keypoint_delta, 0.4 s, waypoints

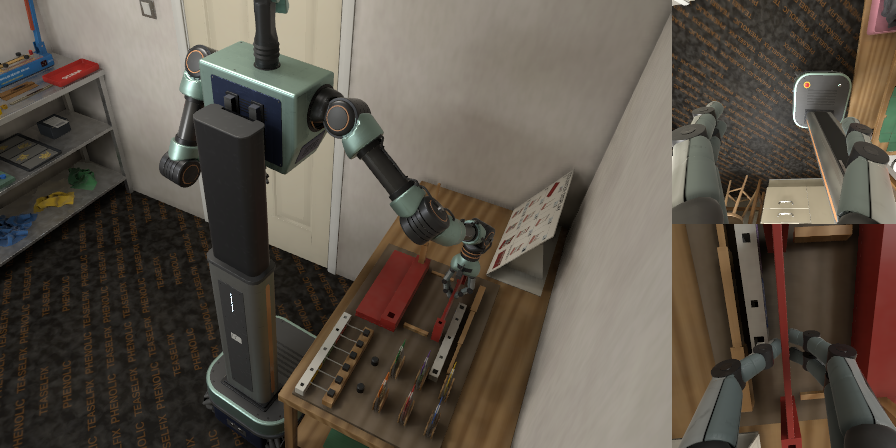R 439 1240 1092, -14 98 -16, -88 -5 47, 2, tips 0 -9 145, 12 10 146, -12 10 146. L -258 1143 1569, -4 100 2, 81 4 -59, 126, tips 0 75 145, 12 -74 147, -12 -74 147. Base. Camera 1329, 3 66 75, 100 -5 0

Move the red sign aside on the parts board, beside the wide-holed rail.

R500504500496500502504500498t500527484i500477489m500478488 L500499501501501500500501500 B500500500
